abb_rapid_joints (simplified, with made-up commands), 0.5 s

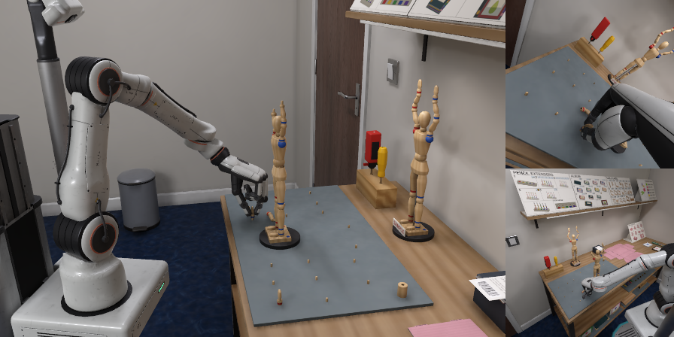R joints -66 7 121 -69 52 74, 387 416 43, 9 -12 -99, 97 24 6, 0, tips 21 54 176, 23 78 177, 9 62 98, -14 57 87, -30 57 78. Torso joints 383. Camera 626 -925 697, -16 92 -35, 99 16 -3
MoveAbsJ [-65.5,7.4,120.6,-69.1,51.9,74.3], v10, fine, tool0;
g_MoveTo 0.0;
Set_thumb [21.4,54.4,176.2];
Set_index [23.3,78.4,177.4];
Set_middle [9.1,61.7,97.6];
Set_ring [-13.8,57.2,87.0];
Set_little [-29.6,56.7,78.2];
Set_torso [382.6];

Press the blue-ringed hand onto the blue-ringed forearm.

MoveAbsJ [-65.5,5.6,119.2,-67.2,54.2,70.0], v50, fine, tool0;
Set_thumb [22.4,60.3,174.3];
Set_index [24.0,73.6,176.1];
Set_middle [9.2,62.9,89.9];
Set_ring [-14.7,58.9,80.6];
Set_little [-30.3,58.9,72.2];
